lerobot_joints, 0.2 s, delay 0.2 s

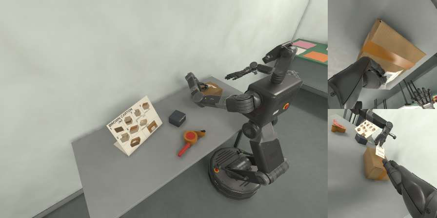R joints 34 62 -36 88 115 -58 -60, 468 -295 941, 8 31 -95, 47 83 31, 29, tips 55 104 74, 27 143 96, 4 153 102, -18 145 97, -41 125 83. L joints 64 15 -50 51 93 -93 101, 540 14 983, -32 -93 -18, 0 -19 98, 0, tips 15 -43 124, 21 -53 125, 4 -54 125, -12 -49 121, -27 -52 109. Torso joints 349. Base. Camera -394 950 1876, 67 -32 -67, -50 -86 -8
{"right_j1.pos": 34.1, "right_j2.pos": 61.7, "right_j3.pos": -36.2, "right_j4.pos": 88.3, "right_j5.pos": 114.9, "right_j6.pos": -58.3, "right_j7.pos": -59.6, "right_grip.pos": 30, "right_thumb_x.pos": 55.3, "right_thumb_y.pos": 104.1, "right_thumb_z.pos": 74.3, "right_index_x.pos": 26.8, "right_index_y.pos": 143.0, "right_index_z.pos": 96.4, "right_middle_x.pos": 4.0, "right_middle_y.pos": 153.1, "right_middle_z.pos": 102.5, "right_ring_x.pos": -17.7, "right_ring_y.pos": 145.1, "right_ring_z.pos": 97.4, "right_little_x.pos": -40.5, "right_little_y.pos": 125.2, "right_little_z.pos": 82.5, "left_j1.pos": 64.4, "left_j2.pos": 15.1, "left_j3.pos": -50.1, "left_j4.pos": 51.1, "left_j5.pos": 93.2, "left_j6.pos": -93.2, "left_j7.pos": 101.4, "left_grip.pos": 0, "left_thumb_x.pos": 15.2, "left_thumb_y.pos": -43.1, "left_thumb_z.pos": 123.8, "left_index_x.pos": 20.7, "left_index_y.pos": -53.4, "left_index_z.pos": 124.8, "left_middle_x.pos": 3.7, "left_middle_y.pos": -53.5, "left_middle_z.pos": 124.6, "left_ring_x.pos": -12.2, "left_ring_y.pos": -49.0, "left_ring_z.pos": 121.5, "left_little_x.pos": -27.3, "left_little_y.pos": -51.7, "left_little_z.pos": 109.5, "t1.pos": 348.9, "forward.pos": 0.0, "left.pos": 0.0, "turn_left.pos": 0.0}

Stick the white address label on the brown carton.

{"right_j1.pos": 42.1, "right_j2.pos": 50.3, "right_j3.pos": -39.5, "right_j4.pos": 75.9, "right_j5.pos": 112.7, "right_j6.pos": -70.2, "right_j7.pos": -71.2, "right_grip.pos": 30, "right_thumb_x.pos": 55.2, "right_thumb_y.pos": 103.9, "right_thumb_z.pos": 74.3, "right_index_x.pos": 26.7, "right_index_y.pos": 143.1, "right_index_z.pos": 96.3, "right_middle_x.pos": 4.0, "right_middle_y.pos": 153.2, "right_middle_z.pos": 102.3, "right_ring_x.pos": -17.7, "right_ring_y.pos": 144.2, "right_ring_z.pos": 98.1, "right_little_x.pos": -40.6, "right_little_y.pos": 125.3, "right_little_z.pos": 82.5, "left_j1.pos": 65.1, "left_j2.pos": 14.2, "left_j3.pos": -51.7, "left_j4.pos": 50.6, "left_j5.pos": 91.4, "left_j6.pos": -93.3, "left_j7.pos": 102.7, "left_grip.pos": 0, "left_thumb_x.pos": 17.1, "left_thumb_y.pos": -59.1, "left_thumb_z.pos": 117.5, "left_index_x.pos": 20.0, "left_index_y.pos": -42.4, "left_index_z.pos": 120.0, "left_middle_x.pos": 4.2, "left_middle_y.pos": -49.0, "left_middle_z.pos": 121.8, "left_ring_x.pos": -11.9, "left_ring_y.pos": -47.7, "left_ring_z.pos": 120.8, "left_little_x.pos": -27.0, "left_little_y.pos": -52.5, "left_little_z.pos": 109.5, "t1.pos": 348.9, "forward.pos": 0.0, "left.pos": 0.0, "turn_left.pos": 0.0}
